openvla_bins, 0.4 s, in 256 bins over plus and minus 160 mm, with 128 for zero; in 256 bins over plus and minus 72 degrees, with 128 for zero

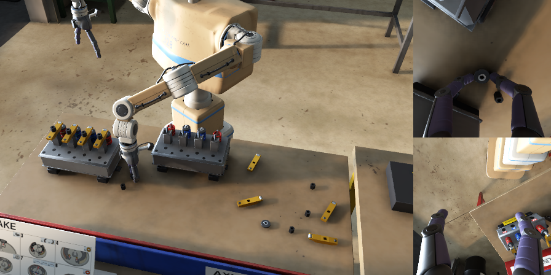R -481 -365 1622, 0 73 68, 72 48 -50, 126, tips 0 -74 146, 0 74 147. L -272 141 1497, -1 73 68, 40 62 -67, 29, tips 0 23 146, 0 -23 146. Base. Camera 1142, 1 -73 -68

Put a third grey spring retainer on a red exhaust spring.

128 128 128 128 128 128 255 128 128 128 128 128 128 128 128 129 128 128 128 22 128 120 125 128 140 123 128 128 128
